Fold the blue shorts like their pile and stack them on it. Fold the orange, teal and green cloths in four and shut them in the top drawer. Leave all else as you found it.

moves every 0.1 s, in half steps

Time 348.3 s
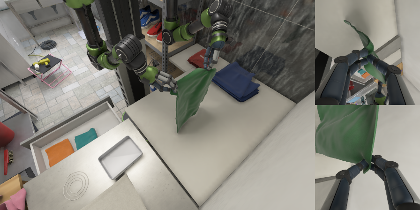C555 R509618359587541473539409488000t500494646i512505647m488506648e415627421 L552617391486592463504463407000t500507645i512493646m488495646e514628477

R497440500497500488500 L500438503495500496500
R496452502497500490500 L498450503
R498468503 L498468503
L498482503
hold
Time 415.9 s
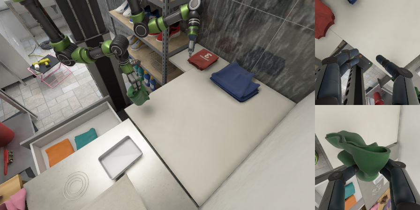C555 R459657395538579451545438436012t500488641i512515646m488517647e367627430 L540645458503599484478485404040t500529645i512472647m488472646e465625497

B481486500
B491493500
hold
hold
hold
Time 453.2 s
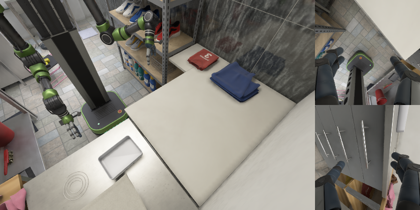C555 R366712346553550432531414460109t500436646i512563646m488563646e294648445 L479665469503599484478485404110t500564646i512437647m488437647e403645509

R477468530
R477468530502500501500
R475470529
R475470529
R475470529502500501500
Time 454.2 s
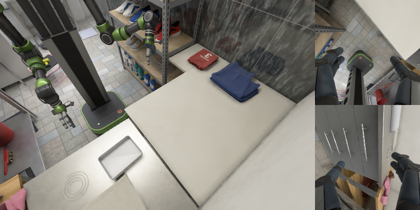C555 R357701358552553433532415459109t500436646i512563646m488563646e285647457 L479665469503599484478485404110t500564646i512437647m488437647e403645509

R483480519
R489486514
R494492508
hold
hold
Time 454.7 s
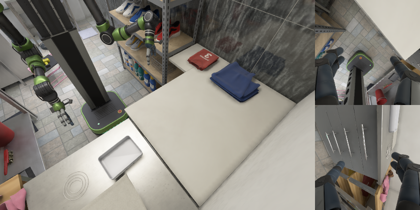C555 R356699360552553433533415458109t500436646i512563646m488563646e283646460 L479665469503599484478485404110t500564646i512437647m488437647e403645509

hold
hold
hold
hold
hold
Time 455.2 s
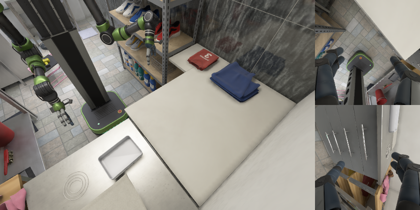C555 R356699360552553433533415458109t500436646i512563646m488563646e283646460 L479665469503599484478485404110t500564646i512437647m488437647e403645509

done
